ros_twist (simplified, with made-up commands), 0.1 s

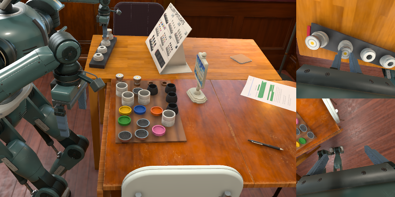R 399 -333 317, 1 0 -100, 0 -100 0, 110. L 141 697 99, 0 1 -100, 21 -98 -1, 23. Base. Camera 693 -911 838, -13 80 -58, 98 20 5

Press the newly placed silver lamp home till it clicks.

right_twist: {linear: {x: 0.000, y: 0.000, z: 0.000}, angular: {x: 0.00, y: 0.00, z: 0.00}}
right_gripper: {position: 0.110}
left_twist: {linear: {x: 0.000, y: 0.000, z: 0.010}, angular: {x: 0.00, y: 0.00, z: 0.00}}
left_gripper: {position: 0.023}
cmd_vel: {linear: {x: 0.000, y: 0.000}, angular: {z: 0.00}}
